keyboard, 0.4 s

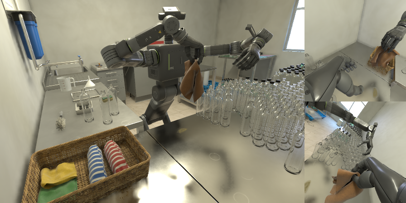R 205 139 823, 16 99 -1, 94 -14 32, 0, tips 15 48 121, 26 53 125, 4 55 126, -13 49 122, -27 51 109. L 451 162 887, -69 71 11, 15 -1 99, 58, tips 15 -10 124, 21 -83 125, 4 -83 125, -13 -84 122, -28 -86 109. Base. Camera 604, -2 38 93, 100 4 0

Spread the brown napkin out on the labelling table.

R> d12 r10 w21 q14 l1 L> a21 r8 s13 i2 e5 j8 z7 thumb 0 3 0 index 0 -2 0 middle 0 -3 0 ring 0 -3 0 little 0 -3 0
